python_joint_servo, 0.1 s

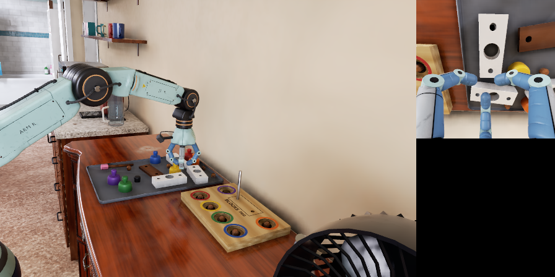R joints -28 49 53 -3 73 -45, 580 302 1031, 0 -1 -100, 29 96 -1, 32, tips 0 -24 133, 21 12 133, -21 12 133. Torso joints 308. Base. Camera 338 -747 1480, 29 91 -30, 96 -28 6
arm.servo_j([-0.480, 0.856, 0.928, -0.049, 1.278, -0.781])
arm.gripper.move(0.032)
arm.move_thumb(0.000, -0.024, 0.133)
arm.move_index(0.021, 0.012, 0.133)
arm.move_middle(-0.021, 0.012, 0.133)
torso.move(0.308)
base.move(0.000, 0.000, 0.000)

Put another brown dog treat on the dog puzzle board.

arm.servo_j([-0.478, 0.854, 0.931, -0.047, 1.276, -0.783])
arm.move_index(0.021, 0.012, 0.132)
arm.move_middle(-0.020, 0.012, 0.133)
base.move(-0.003, 0.016, 0.000)
